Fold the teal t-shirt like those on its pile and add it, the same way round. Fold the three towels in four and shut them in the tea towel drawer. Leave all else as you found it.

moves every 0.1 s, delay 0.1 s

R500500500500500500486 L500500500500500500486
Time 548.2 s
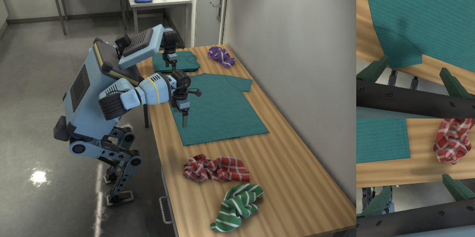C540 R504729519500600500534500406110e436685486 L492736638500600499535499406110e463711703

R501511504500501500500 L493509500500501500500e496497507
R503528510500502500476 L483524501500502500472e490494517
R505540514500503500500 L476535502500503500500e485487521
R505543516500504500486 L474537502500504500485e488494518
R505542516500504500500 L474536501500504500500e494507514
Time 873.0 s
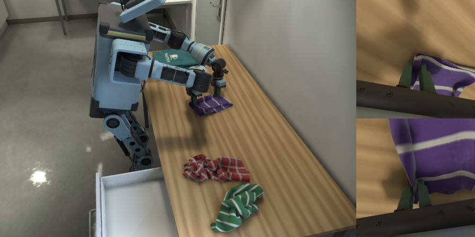C540 R528781616503600496553495416012e529695548 L565783640502600495553495416019e501701677

R500501499499500500495 L500501501500500500493
L500501501500500500494
L500501501500500500494
L500501500500500500494
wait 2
R502491497 L502489497
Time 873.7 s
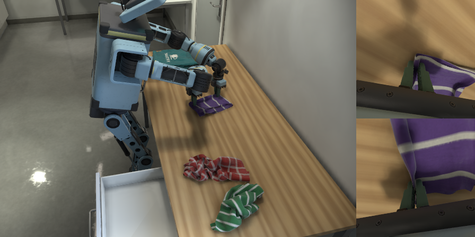C540 R528781616503600495553494416006e529695548 L565783640502600495553495416011e501701677

R505480494 L503476494
R506474493 L504469493
R505475492 L504471492500500500500
R506474492 L505472491
R507473491e504481487 L506472490
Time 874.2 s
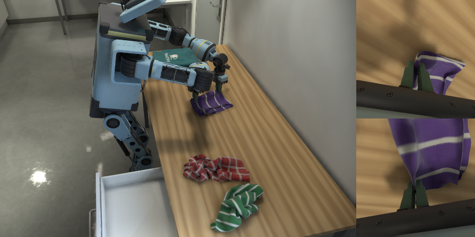C540 R529773614503600495553495416006e531689544 L567773637503600495553495415010e502695678

R506473491e503481487 L506473490
R507472491e502482487 L506473491
R506471492501500501500e501483487 L506471491501500500500
R505472492e501484487 L505472492
R505472493501501501500e500484488 L504471493501500501500
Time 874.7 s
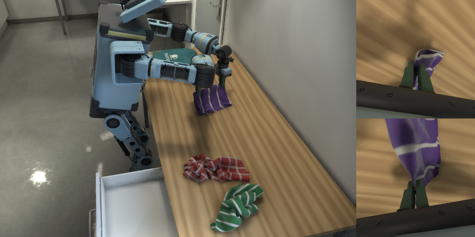C540 R533756608503600496554496416006e532680536 L570756632503600496553495416010e505687675

R504471494 L504471494501500501500
R504470495501500501500 L503470494502500501500
R503471495501500501500 L502471494
R504471495502500501500 L503470495502500501500
R504473495502500501500 L503473496
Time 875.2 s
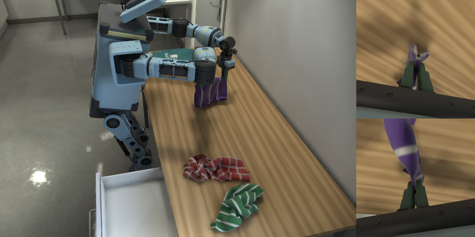C540 R535740605501600499553498415006e531672530 L572740628501600498553498415010e506678670

R502483497501500501500 L502483497501500501500
L501494499
hold
hold
R500500500
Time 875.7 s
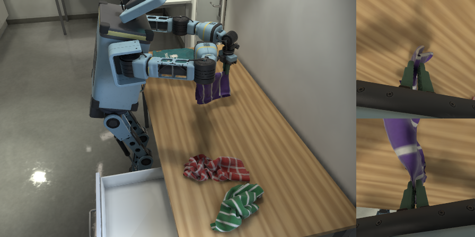C540 R536733604500600500553500415006e531668527 L573733627500600500553500415010e506674666

hold
hold
hold
hold
hold
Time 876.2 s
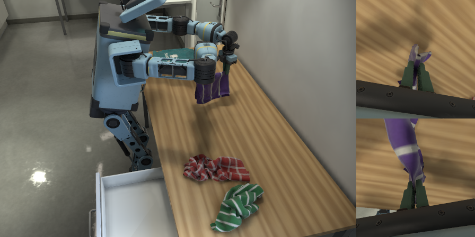C540 R536733604500600500553500415006e531668527 L573733627500600500553500415010e506674666

hold
hold
hold
hold
hold
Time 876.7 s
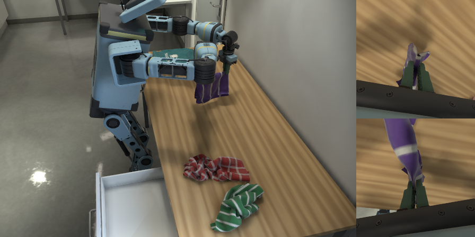C540 R536733604500600500553500415006e531668527 L573733627500600500553500415010e506674666

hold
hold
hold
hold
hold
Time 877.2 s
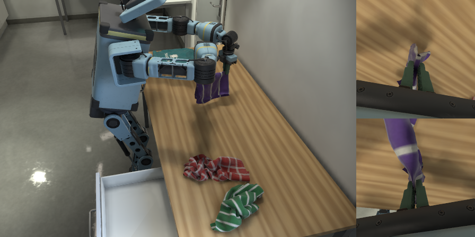C540 R536733604500600500553500415006e531668527 L573733627500600500553500415010e506674666

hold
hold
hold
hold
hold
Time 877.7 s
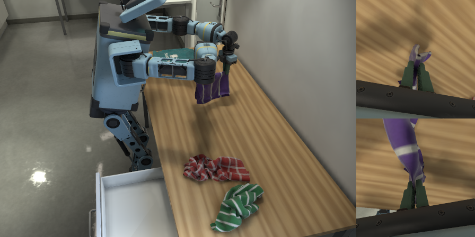C540 R536733604500600500553500415006e531668527 L573733627500600500553500415010e506674666

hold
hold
R503497502499493500500 L496497510499494499500
R506493505498487499500 L492494520499487499500
R507491507498484498500 L491492525498484499500
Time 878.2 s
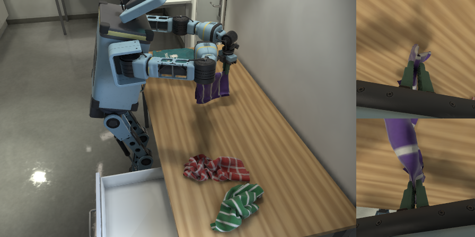C540 R536733604500600500557500418006e531668528 L572733628501600500556500417010e506674669

R508492507498484498500e501492508 L490492524498484499500
R508493506499484499500e501492508 L489492523498484499500
R509493506499484499500 L489493522499484499500
R509493507499483498500 L489493522499484499500
R510492509499483498500 L489492521499483499500
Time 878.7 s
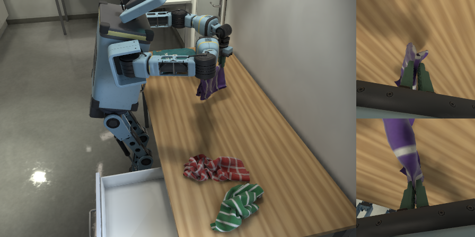C540 R540729607502600498576497435006e532665532 L568729640503600498576496435010e504672689

R510492510499484498500 L489492521499483499500
R511492509499484498500 L489493521499484499500
R511492510499484498500 L488493520499484498500
R511492512499484498500 L487493518499484498500
R511492513499484498500 L487492517499484499500
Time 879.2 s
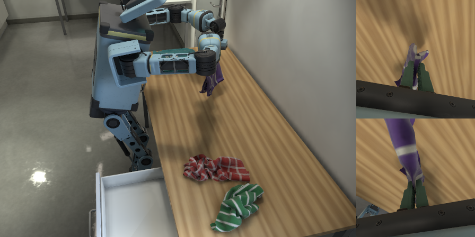C540 R546724612507600497593493465005e532663537 L562724653507600497593492465010e499670704

R511492513500484498500 L488492518500484499500
R511493513500483498500 L487493517500484498500
R511493514500483498500 L487493516500484498500
R512492515500484498500e499494513 L487493516500484499500
R512492516500484498500 L487492515500484499500
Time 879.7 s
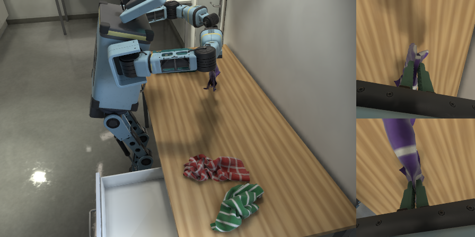C540 R553720619511599499599489495005e533662544 L555720662512599499599488494010e493668716

R512492516500484498500 L486492515500484498500
R510494515500485498500 L487493514500485498500
R506496510500491498500 L493496509500491499500
L498499503
hold
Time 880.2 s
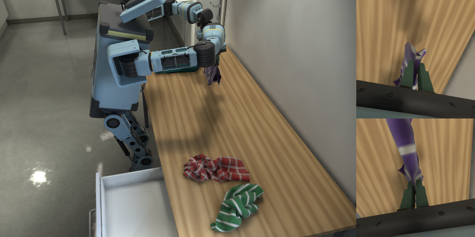C540 R558716627514599502597486520005e532660550 L549716670514599502597486520010e487666723

L500500499
R500499500500499500500
hold
hold
hold
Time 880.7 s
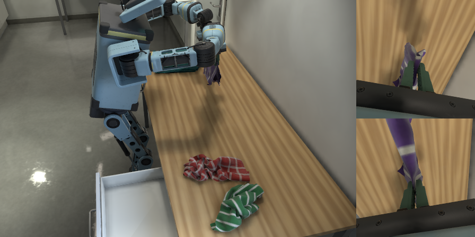C540 R558716627514599502597486521005e532660550 L549716670514599503597486520010e487666723

hold
hold
hold
hold
hold
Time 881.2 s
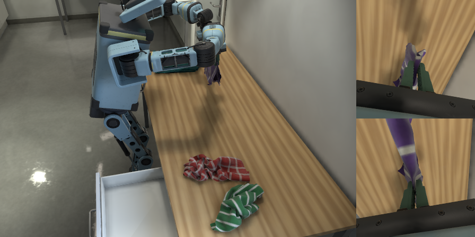C540 R558716627514599502597486521005e532660550 L549716670514599503597486520010e487666723

hold
hold
hold
hold
hold
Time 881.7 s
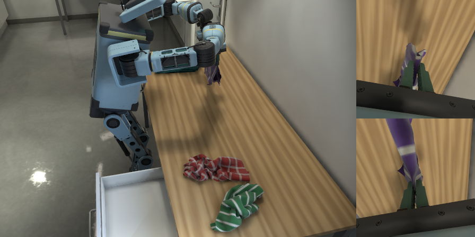C540 R558716627514599502597486521005e532660550 L549716670514599503597486520010e487666723

hold
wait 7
B499499497
B495494486
B488486470
L499499497501500500500 B481478453
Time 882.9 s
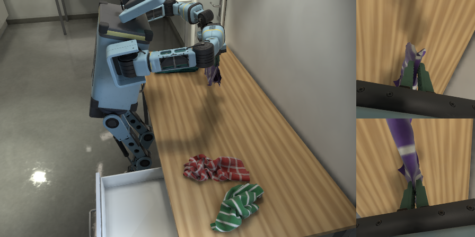C540 R558717622514599502597486518005e531660548 L550717666514599502597486517010e488666721

R499499495501500500500 B476473441
B474471435
B474472435
L500500502 B477474441
B482479452
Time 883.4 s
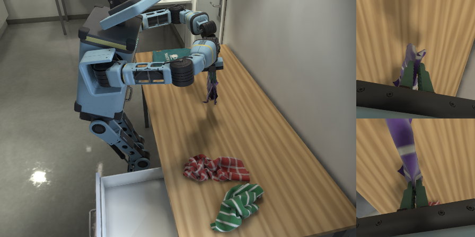C540 R547716575514599500599486496005e506660512 L549716620514599500599486495010e501666690

B488486468
B494494485
B500499494
B503499491
B504497482
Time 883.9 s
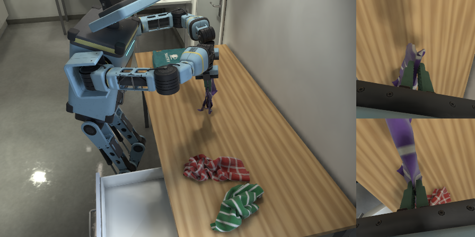C540 R541716560514599498598486488005e491661496 L547716604514599498598486487010e506666674

B505495473
B506493465
B507492457
B508491450
R500500500 B510490444
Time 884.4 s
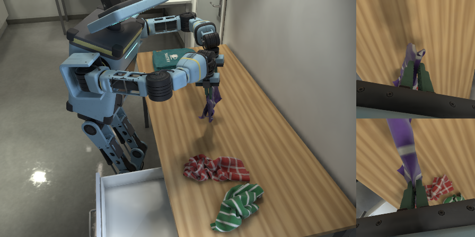C540 R540716540514599496596486476005e484660485 L551716583514599497596486475010e517666660

B511489438
B512488433
B512487429
B513486425
B513486421
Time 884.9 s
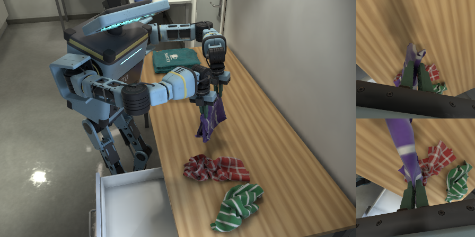C540 R530716503512599493587486453005e463660464 L552717541512599493587486452010e537666626

B514485419
B514485417
B514485417
B514485417
B514485418
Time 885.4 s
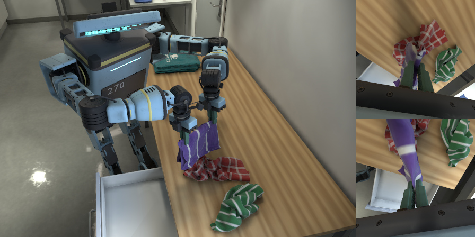C540 R506716461510599490569486429005e431660445 L538717492510599490568486428010e550666577

B514485419
B514486422
B513486425
B512487430
B511488435
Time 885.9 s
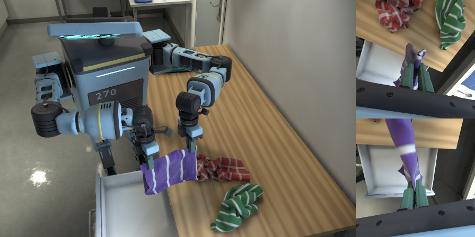C540 R472716430506599487545486412005e394660437 L511717450506599488544486411010e548666528

B510489440
B510491446
B509492453
B507493460
B505494467
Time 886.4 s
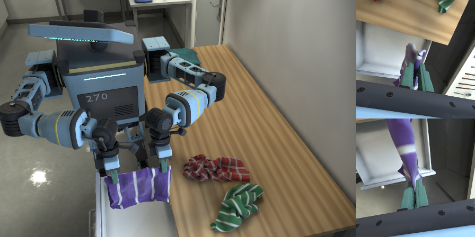C540 R443716415504599486526486404005e368660437 L486717426504599487525486404010e537666493

B504496475
B503497483
B502499492
hold
hold
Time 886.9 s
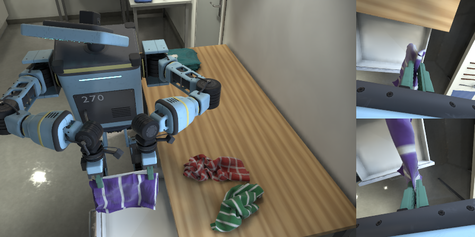C540 R433716412503599486519486403005e357660439 L476717420503599486518486403010e531666481

hold
hold
hold
hold
hold
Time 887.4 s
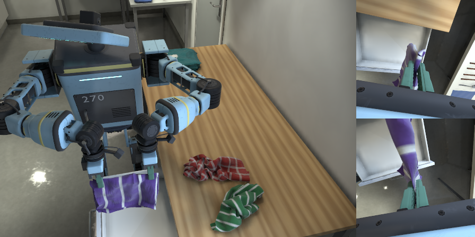C540 R433716412502599486519486403005e358660439 L476716420503599486518486403010e531666481

hold
hold
hold
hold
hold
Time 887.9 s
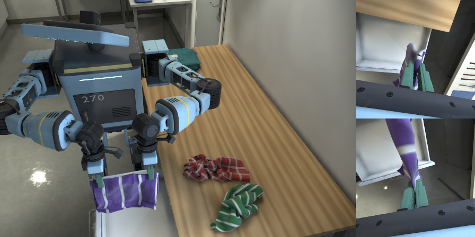C540 R433716412502599486519486403005e357660439 L477716420503599486518486403010e531666481

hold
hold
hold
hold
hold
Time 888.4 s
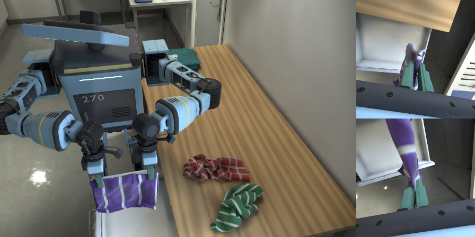C540 R433716412502599486519486403005e357660439 L477716420503599486518486403010e531666481

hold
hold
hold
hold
R502512493 L502512493
R505524486499500500500 L505524486499499500500
